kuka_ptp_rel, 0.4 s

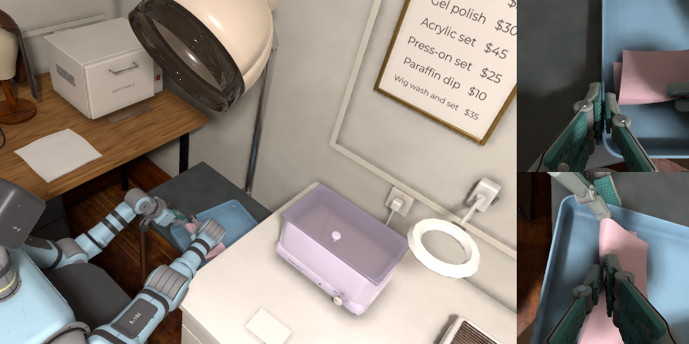R joints 62 -20 21 18 -59 102, 583 97 664, 29 50 -81, 95 -10 28, 5. L joints 32 0 80 7 -73 -12, 594 191 654, 63 -13 -77, -20 -98 0, 2. Torso joints 133. Camera -64 -542 1780, 62 43 -66, 66 -74 14

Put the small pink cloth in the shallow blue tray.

R: PTP_REL {A1 -0.41, A2 0.20, A3 0.03, A4 0.69, A5 0.37, A6 -0.63}
R: GRIP(22.4)
L: PTP_REL {A1 2.31, A2 -0.53, A3 -4.11, A4 -0.50, A5 1.84, A6 -0.05}
L: GRIP(0.0)
